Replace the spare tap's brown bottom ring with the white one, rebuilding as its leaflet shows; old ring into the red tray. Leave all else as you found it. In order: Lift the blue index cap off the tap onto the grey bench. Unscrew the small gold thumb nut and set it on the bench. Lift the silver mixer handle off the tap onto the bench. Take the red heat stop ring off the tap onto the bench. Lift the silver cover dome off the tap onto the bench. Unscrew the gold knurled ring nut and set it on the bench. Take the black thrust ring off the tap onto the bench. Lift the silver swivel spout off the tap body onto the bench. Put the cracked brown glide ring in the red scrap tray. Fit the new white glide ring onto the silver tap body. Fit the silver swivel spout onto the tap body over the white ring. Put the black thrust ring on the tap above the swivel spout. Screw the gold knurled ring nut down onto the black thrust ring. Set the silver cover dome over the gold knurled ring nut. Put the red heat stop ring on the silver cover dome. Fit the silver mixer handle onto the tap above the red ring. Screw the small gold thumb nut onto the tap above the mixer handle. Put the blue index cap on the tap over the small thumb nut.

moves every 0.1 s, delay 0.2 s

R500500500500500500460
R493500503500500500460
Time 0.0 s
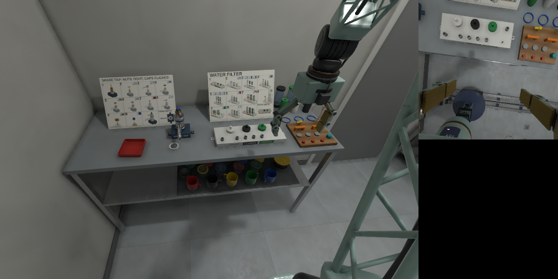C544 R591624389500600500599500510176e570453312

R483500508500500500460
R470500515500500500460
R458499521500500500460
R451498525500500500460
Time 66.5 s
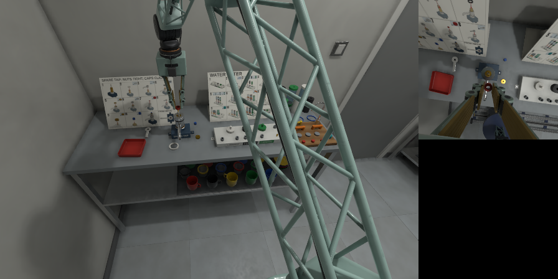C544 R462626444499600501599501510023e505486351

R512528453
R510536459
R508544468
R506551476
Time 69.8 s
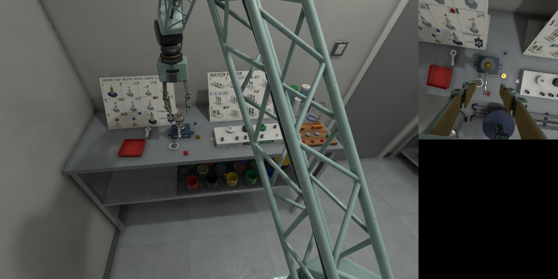C544 R463629442500600499599500510072e505485350

R496524515
R498535505
R499542501
R500537500
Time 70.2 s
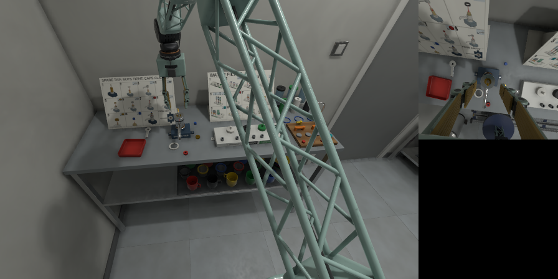C544 R460633455501600498599500510072e502496360

R500524500
R500510500
hold
R500501500
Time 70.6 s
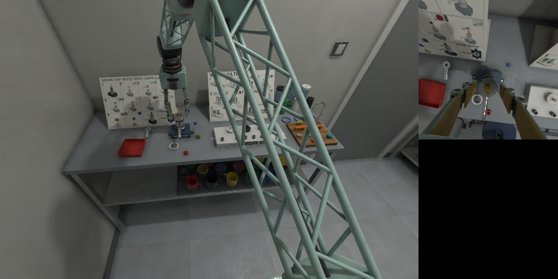C544 R460647455500600499599500510072e500501364

hold
R500501500500500500460
R500500500500500500460
R500500500500500500460
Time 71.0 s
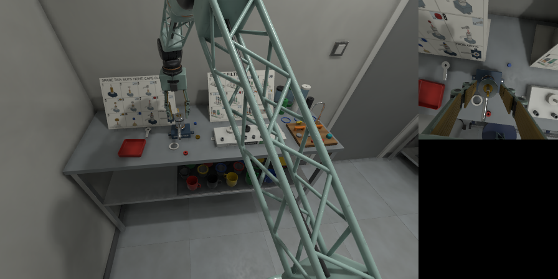C544 R460648455500600500599500510072e500501364

hold
R500500500500500500460
R500500500500500500490
R500500500500500500490
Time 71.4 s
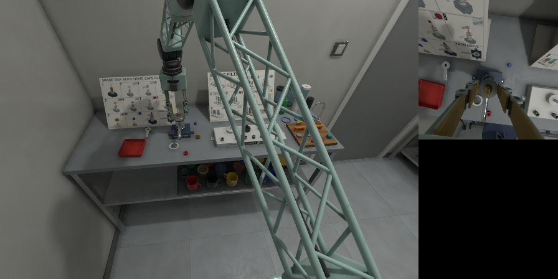C544 R459648455500600500599500510056e500501364

R500500500500500500490
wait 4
R501495500
R501488500
R500475500
R500465500
R500464500
